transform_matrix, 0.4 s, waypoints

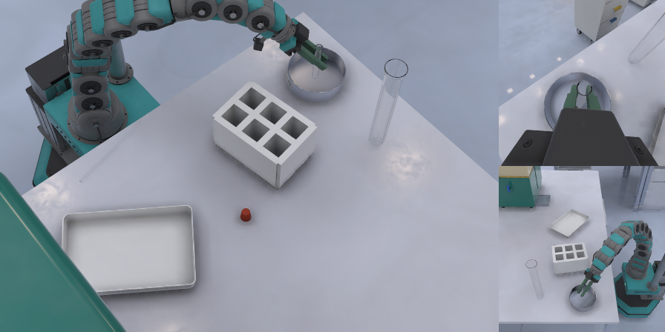R 524 443 839, 51 48 -71, 68 -73 0, 17. Camera 1335 -492 2391, -38 33 -86, 64 77 1
matrix: 0.519 0.683 0.514 0.524 0.485 -0.730 0.481 0.443 0.704 -0.001 -0.710 0.839; gripper: 0.017

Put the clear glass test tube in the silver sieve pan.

matrix: 0.519 0.684 0.513 0.525 0.483 -0.730 0.484 0.443 0.706 -0.003 -0.709 0.833; gripper: 0.040
